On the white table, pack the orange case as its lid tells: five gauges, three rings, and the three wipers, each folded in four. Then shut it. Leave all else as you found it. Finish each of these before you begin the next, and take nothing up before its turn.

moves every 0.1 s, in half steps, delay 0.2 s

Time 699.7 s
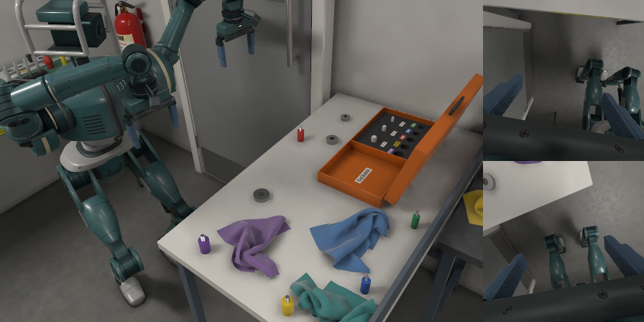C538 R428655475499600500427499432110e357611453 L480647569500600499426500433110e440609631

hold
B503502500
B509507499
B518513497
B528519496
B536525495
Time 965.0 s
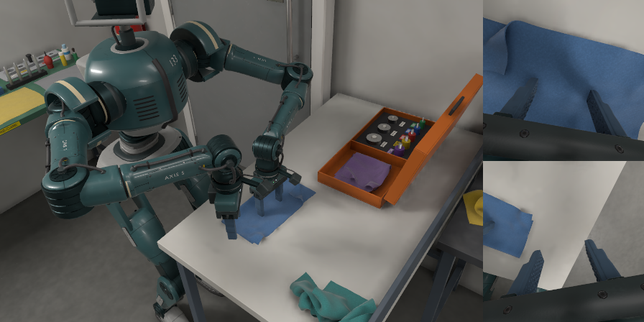C538 R479684419500600500492500400060e408626393 L500720470500600500432500427070e526653540

L499504503500500500490
L499504503500500500490
L501504502500500500490
L500506500500500500490
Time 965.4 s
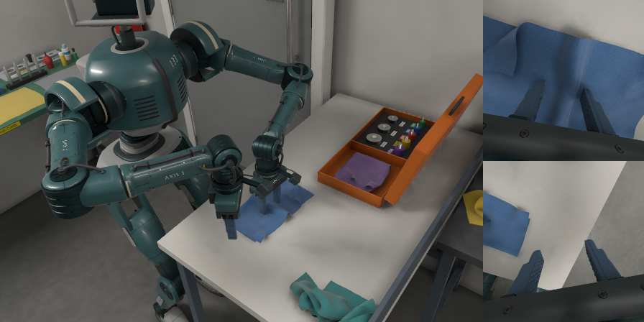C538 R479684419500600500492500400060e408626393 L500720470500600500432500427047e526653540

L500504500501500502490
L498504501501500502490
L501504502500500500490
L501506502500500500490
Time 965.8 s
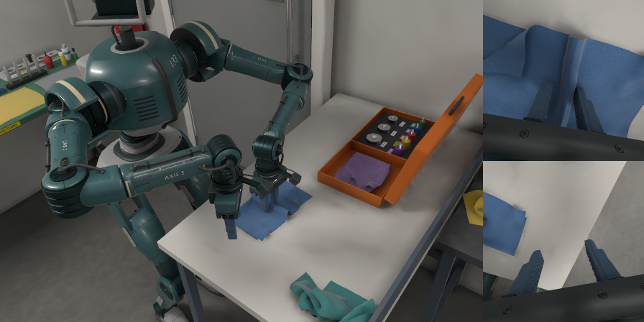C538 R479684419500600500492500400060e408626393 L500720470499600500432499427028e526653540

L500504500502500499490
L498504501502500499491
L501504502500500500494
L501504502500500500494
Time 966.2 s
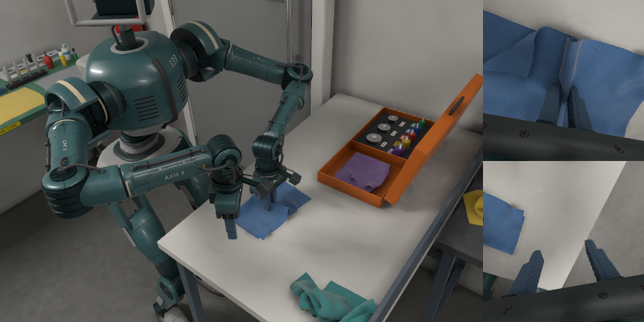C538 R479684419500600500492500400060e408626393 L500720470500600500432500427012e526653540

L501506502501500502495
hold
hold
L499504503
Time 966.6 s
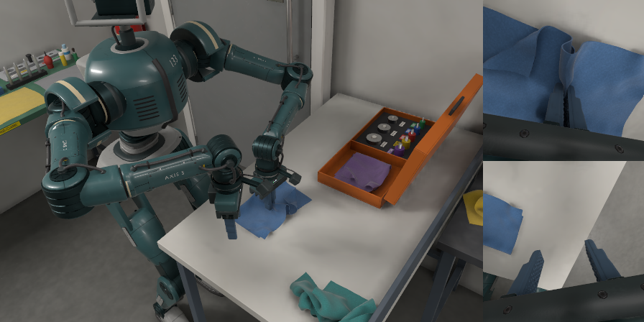C538 R479684419500600500492500400060e408626393 L500720470499600500432499427003e526654540

hold
hold
hold
hold
L501506502
hold
hold
L501504502
hold
hold
hold
hold
hold
hold
L501506502
hold
hold
L501504502
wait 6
L501506502
hold
hold
L501504502
hold
hold
hold
hold
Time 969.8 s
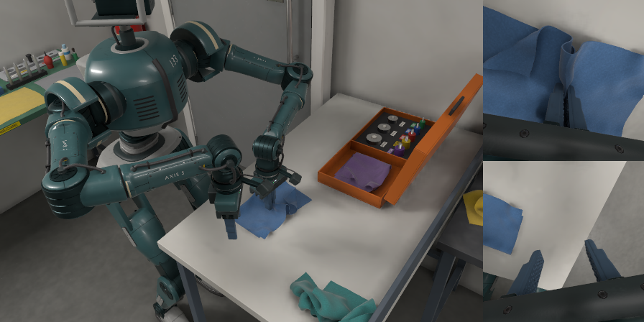C538 R479684419500600500492500400060e408626393 L500720470499600500432499427003e526654541

hold
hold
L501506502
hold
hold
L501504502
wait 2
L501494502
L501482502
L500470500
L499464498
L500460500
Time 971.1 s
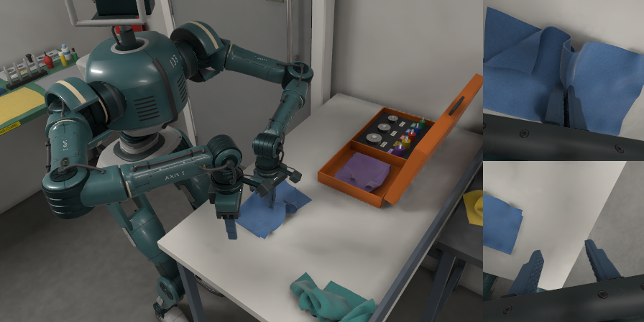C538 R479684419500600500492500400060e408626393 L500718471499600500432500427003e526653541

L500458500
L500460500
L500460500
L500460500
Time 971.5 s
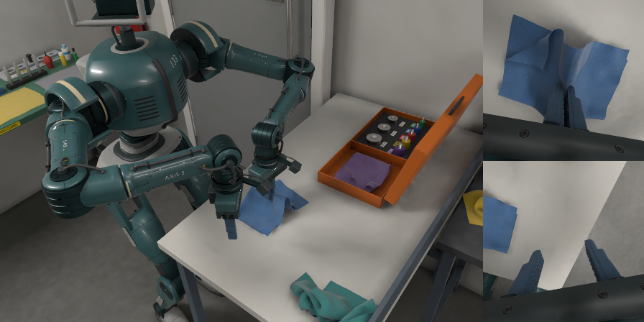C538 R479684419500600500492500400060e408626393 L500709471499600500432500427003e527649541

L500460500
L502460499
L500460500e504476500
L500460500e504474500
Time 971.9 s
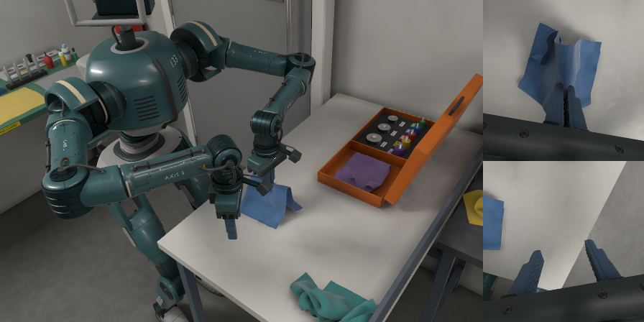C538 R479684419500600500492500400060e408626393 L500700471499600500432499427003e528646541

L500460500
L500460500
L500460500
L499460498
